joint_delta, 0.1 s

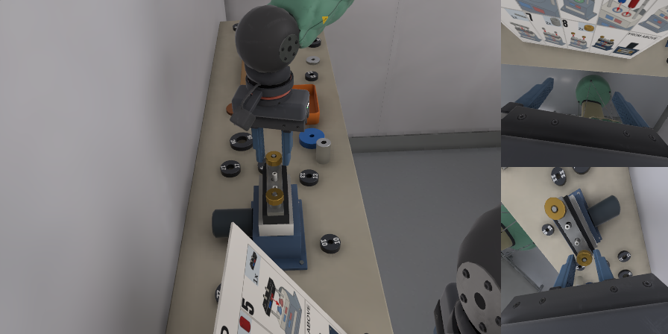R joints 134 33 -127 102 -56 75 148, 756 -137 157, 0 0 -100, 100 -9 0, 34. L joints 120 60 -89 125 -62 103 -112, 552 264 233, 0 0 -100, 0 -100 0, 110. Torso joints 466. Camera 666 401 633, 18 -72 -67, -98 -17 -8

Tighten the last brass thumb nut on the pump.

R467518546501469529251500 L499500500501499499500500 T501
